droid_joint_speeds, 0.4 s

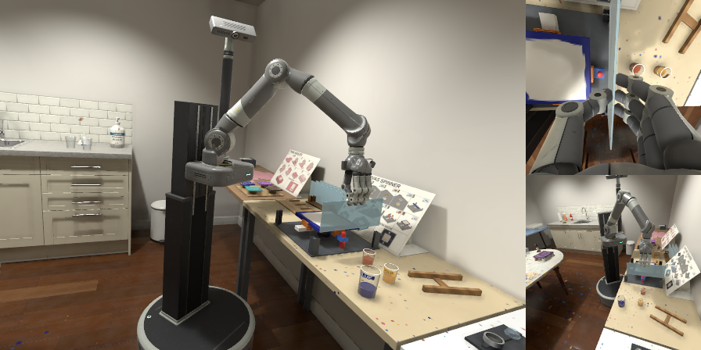R joints -26 32 -16 93 -11 57 27, 660 124 224, 13 -5 -99, 83 -54 14, 0, tips 0 -12 176, 30 10 178, 0 10 178, -30 10 178. Torso joints 810. Base. Camera 937 -1028 516, -51 83 -20, 84 54 10

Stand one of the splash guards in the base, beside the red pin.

[0.03, 0.06, -0.01, -0.01, 0.04, -0.05, 0.04, 1.00, 0.000, 0.000, 0.000, 0.000, 0.000, 0.000, 0.000, 0.000, 0.000, 0.000, 0.000, 0.000, 0.000, 0.000, 0.000, 0.000]
